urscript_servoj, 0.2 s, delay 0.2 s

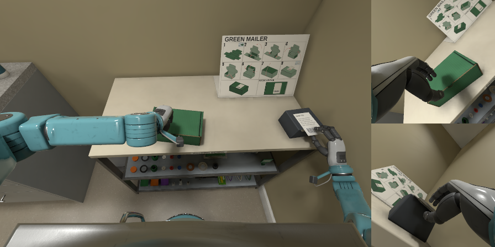R joints 11 28 26 34 -24 69 42, 458 -539 76, 94 3 -34, 34 1 94, 28, tips 16 25 124, 21 68 125, 4 68 125. L joints 64 32 -88 122 16 -85 83, 437 65 156, 13 -2 -99, -98 13 -14, 42, tips 15 -18 125, 21 -75 125, 4 -75 125. Torso joints 377. Base. Head 0 54. Camera 119 0 623, 58 0 -81, 0 -100 0
servoj([0.1841, 0.4934, 0.4488, 0.5960, -0.4103, 1.1997, 0.7373]) # right
rq_move(180) # right
set_thumb([0.016, 0.025, 0.124]) # right
set_index([0.021, 0.068, 0.125]) # right
set_middle([0.004, 0.068, 0.125]) # right
servoj([1.1234, 0.5596, -1.5398, 2.1359, 0.2880, -1.4886, 1.4528]) # left
rq_move(144) # left
set_thumb([0.015, -0.018, 0.125]) # left
set_index([0.021, -0.075, 0.125]) # left
set_middle([0.004, -0.075, 0.125]) # left
set_torso([0.377])
set_base([0.000, 0.000, 0.0000])
set_head([-0.0012, 0.9504])

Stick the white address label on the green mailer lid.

rq_move(209) # right
set_thumb([0.015, 0.029, 0.124]) # right
set_index([0.021, 0.062, 0.125]) # right
set_middle([0.004, 0.060, 0.125]) # right
rq_move(143) # left
set_thumb([0.015, -0.019, 0.124]) # left
set_index([0.021, -0.076, 0.125]) # left
set_base([0.000, 0.000, -0.0001])
